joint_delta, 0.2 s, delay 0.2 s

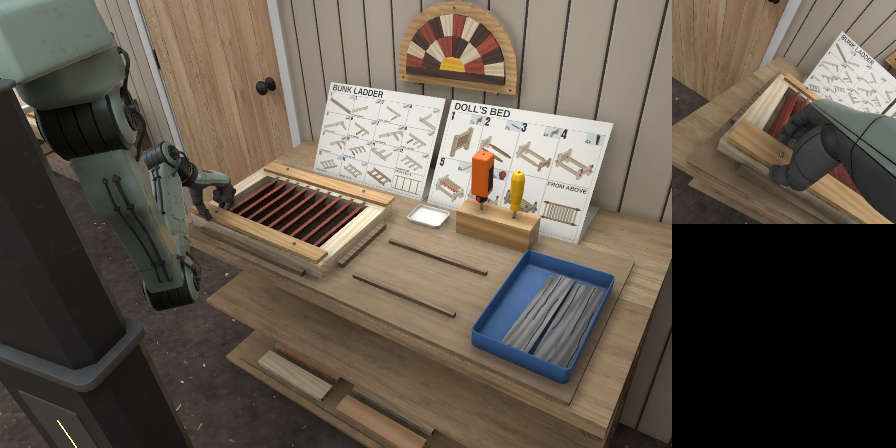R joints -36 7 113 -26 -92 43, 528 235 902, 1 4 -100, 97 -24 0, 39, tips 20 28 148, 31 86 150, 8 86 150, -14 51 68. Torso joints 676. Camera -413 -659 1642, 73 40 -56, 41 -91 -12

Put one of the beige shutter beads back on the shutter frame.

R497502489492500500485t501517496i499491498m500491498r500500500
